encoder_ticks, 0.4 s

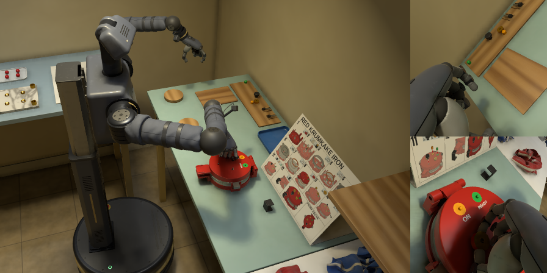R joints 98 34 -110 115 70 -105 149, 476 -197 75, 0 0 -100, 37 -93 0, 10, tips 12 30 106, 20 65 108, 7 45 63, -10 42 56, -21 42 51. L joints 118 94 -106 120 83 -65 18, 451 403 184, 0 0 -100, -98 18 0, 42, tips 15 -7 118, 15 -86 120, 7 -43 74, -10 -40 66, -21 -39 59. Torso joints 686. Base. Camera 67 -1402 1295, 19 73 -66, 98 -22 4
3163,2439,799,3361,2849,853,3741,10,12,30,106,20,65,108,7,45,63,-10,42,56,-21,42,51,3386,3116,838,3414,2994,1308,2251,42,15,-7,118,15,-86,120,7,-43,74,-10,-40,66,-21,-39,59,686,0,0,2048

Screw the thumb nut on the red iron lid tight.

3163,2440,799,3360,2851,852,3743,16,12,25,107,20,68,107,7,44,63,-10,41,57,-21,41,52,3386,3116,838,3414,2995,1309,2251,42,15,-7,118,15,-86,120,7,-43,74,-10,-40,65,-21,-39,59,686,0,0,2048
